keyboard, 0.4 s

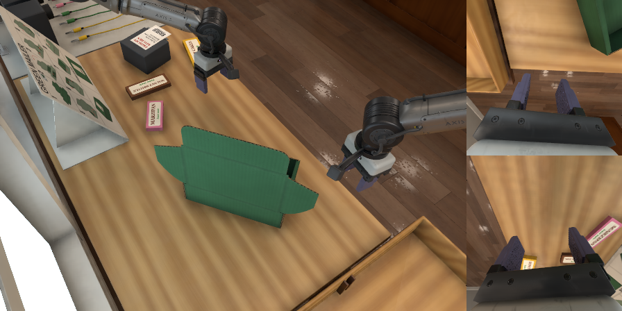R -40 742 822, 0 100 0, -73 0 -69, 79. L 289 696 468, 0 100 -1, -44 1 90, 46. Base. Camera 858, 2 80 60, 100 -2 0

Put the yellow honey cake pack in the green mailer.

R> a29 w101 e10
